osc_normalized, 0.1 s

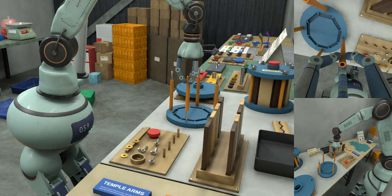R 422 184 196, -3 1 -100, -27 -96 0, 10, tips 0 -13 146, 11 6 146, -11 5 147. Base. Camera 698 -905 516, -36 87 -33, 92 38 0

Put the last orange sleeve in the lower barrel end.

[-0.003, -0.001, -0.074, 0.000, 0.000, 0.000, 1.00, 0.000, 0.000, 0.000, 0.000, 0.000, 0.000, 0.000, 0.000, 0.000, 0.000, 0.000, 0.000]
